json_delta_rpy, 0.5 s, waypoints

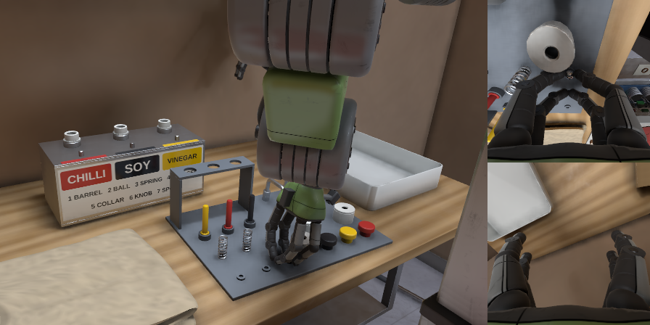R 717 -233 257, 0 0 -100, 39 92 0, 126, tips 18 -74 147, 18 74 147, -18 74 147, -18 -74 147. L 249 55 28, 1 25 -97, -100 6 0, 13, tips 18 15 146, 18 -13 146, -18 -7 147, -18 7 147. Base. Camera -247 537 501, 74 -55 -39, -57 -82 6

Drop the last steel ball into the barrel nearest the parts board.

{"right": {"position": {"x": 0.2, "y": 0.0, "z": -0.1}}, "left": {"position": {"x": 32.4, "y": 4.4, "z": 71.2}, "rotation": {"roll": -0.1, "pitch": 0.0, "yaw": -0.5}, "grip": 0.00, "thumb": {"thumb_x": 0.0, "thumb_y": -4.3, "thumb_z": -1.5}, "index": {"index_x": 0.0, "index_y": 6.2, "index_z": -1.7}, "middle": {"middle_x": 0.0, "middle_y": 4.8, "middle_z": -2.7}, "ring": {"ring_x": 0.0, "ring_y": -4.8, "ring_z": -2.7}}, "base": {"forward": 0.1, "left": 0.0, "turn_left": 0.0}}
